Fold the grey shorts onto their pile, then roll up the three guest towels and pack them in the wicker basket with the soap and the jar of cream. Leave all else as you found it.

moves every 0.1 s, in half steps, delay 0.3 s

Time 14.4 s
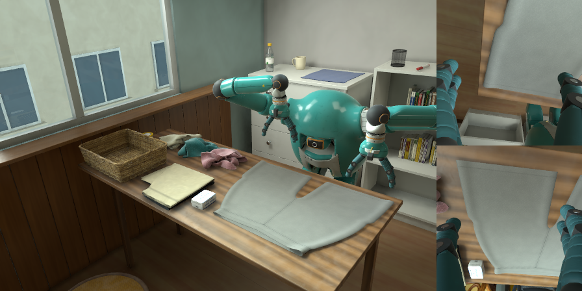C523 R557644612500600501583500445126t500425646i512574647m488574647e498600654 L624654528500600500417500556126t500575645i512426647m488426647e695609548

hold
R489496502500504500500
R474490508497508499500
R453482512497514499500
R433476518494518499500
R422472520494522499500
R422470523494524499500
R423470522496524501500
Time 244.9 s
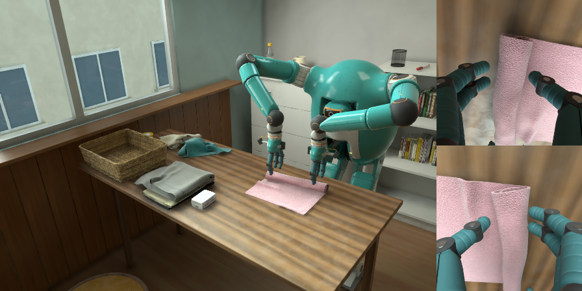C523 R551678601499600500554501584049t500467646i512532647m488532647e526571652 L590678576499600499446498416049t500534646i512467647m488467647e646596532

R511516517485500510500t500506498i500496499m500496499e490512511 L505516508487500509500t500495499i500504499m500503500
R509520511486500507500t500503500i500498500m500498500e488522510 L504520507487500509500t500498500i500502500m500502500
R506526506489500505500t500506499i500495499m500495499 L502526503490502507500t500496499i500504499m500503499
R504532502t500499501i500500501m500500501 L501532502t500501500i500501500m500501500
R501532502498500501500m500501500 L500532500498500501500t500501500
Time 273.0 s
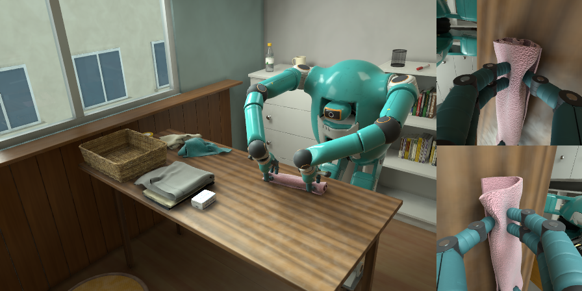C523 R549682598533579551543439567032t500467646i512516648m488515649e533596633 L587681573534579551458561433032t500532646i512483648m488483648e640611536

R497506492469500518500 L497504495469500518500m500496499
R497506492470500517500e490462525 L497504495469500518500
R497506495475500516500i500501500e495468518 L498506497475500516500
R497502495477500515500 L498502497478500514500
R499498496479500512500 L499500498482500512500
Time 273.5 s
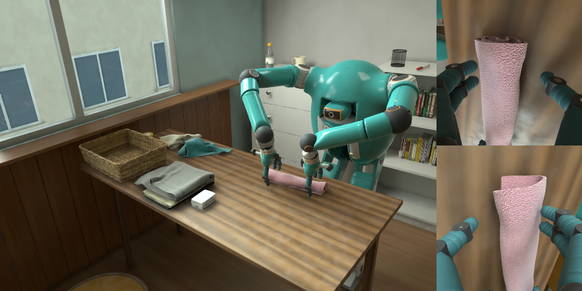C523 R548684596516596525552470580084t500449645i512550646m488550646e528584642 L586683571516595525449530420084t500551646i512450647m488450647e643601533

R498494497482500509500 L498494497483500511500
R497494495487500509500 L498492497485500510500
R497492495488500508500m500499501e505476504 L498492497488500508500
R497490495490500507500 L497490495491500504500
R498488497493500504500 L497488495492500503500
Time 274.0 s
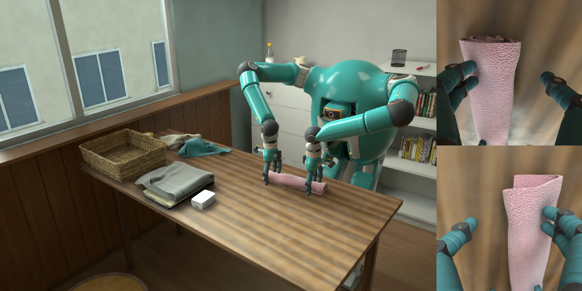C523 R547684594504600506554493584085t500449645i512550646m488551646e527577646 L585683569504600506446507416084t500551646i512450647m488450647e644596533

R500482500m500498500 L500480500
R499472503 L501472502
R503476505m500499500 L503476505
R507486507 L504488509
R511496510m500501500 L504496514
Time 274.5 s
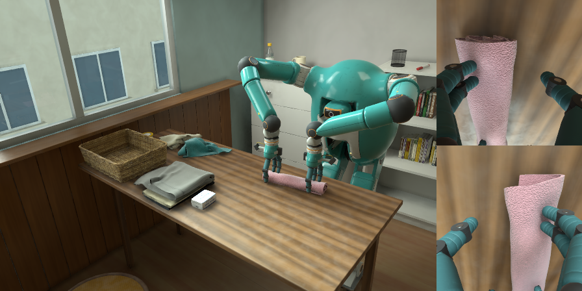C523 R546680593500600500554500584084t500449645i512550646m488550647e527572648 L584679569500600499446500416084t500551646i512450647m488450647e644592533

R515498512 L503498519
R522500515 L505500526
R526500514 L504500531
R531500518e508486495 L503500537
R532500520 L503500537
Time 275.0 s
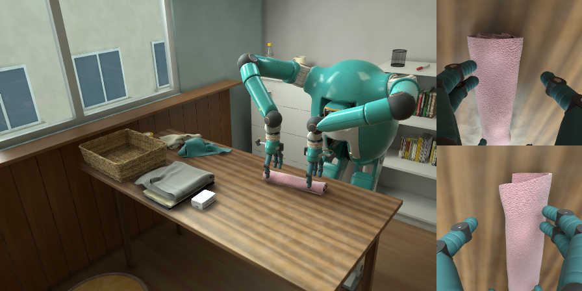C523 R549677596500600500554500584084t500449645i512550646m488550647e527570649 L585676572500600500446500416084t500551646i512450647m488450647e643591534

R520500513 L501500523
L501500509
hold
R500502500
Rt500496500i500504500m500504500 Lt500503500i500497500m500496500
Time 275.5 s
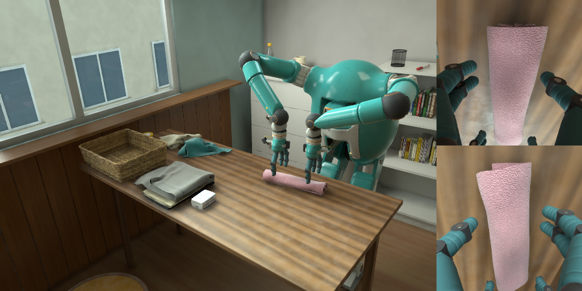C523 R556677600500600500554500584084t500449645i512550646m488550647e529568648 L586676580500600499446499416084t500551646i512450647m488450647e640591535

R499508498 L497506495t500504500i500496500
R498518497i500503500 L495514489m500496500
R499528496 L495526489503500501500
R501534497 L495534492
R500538500 L497538495
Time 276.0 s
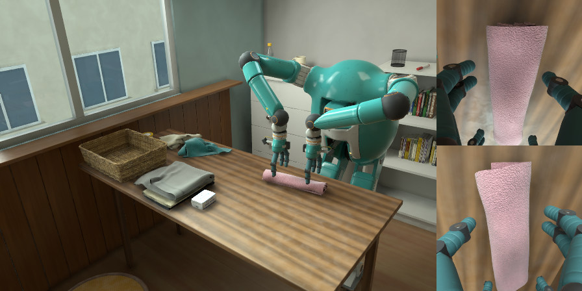C523 R555679599500600500554500584091t500445645i512554647m488553647e529570647 L586678579500600500446500416090t500554646i512447647m488447647e640592535

R500538500 L499538498
R500532500e503516486 L501532502
R500522500 L501526502
R499510498 L500514500
R500504500
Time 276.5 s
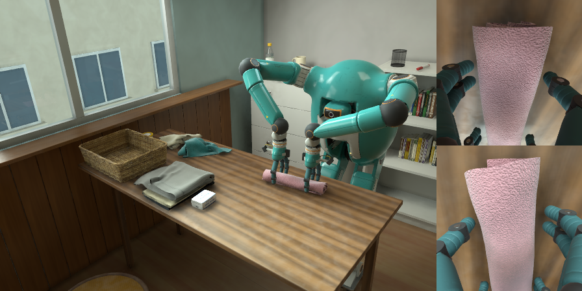C523 R556688599500600500554500584091t500445645i512554647m488553647e529576643 L585687578500600501446501416092t500555646i512446647m488446647e640599535

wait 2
Rt500511500i500491500m500492500 Lt500489500i500508500m500508500
Rt500515500i500488500m500488500 Lt500485500i500512500m500512500
Rt500512500i500488500m500488500 Lt500488500i500512500m500512500
Ri500488500m500488500 Li500512500m500512500
Rt500502500i500488500m500488500 Li500512500m500512500
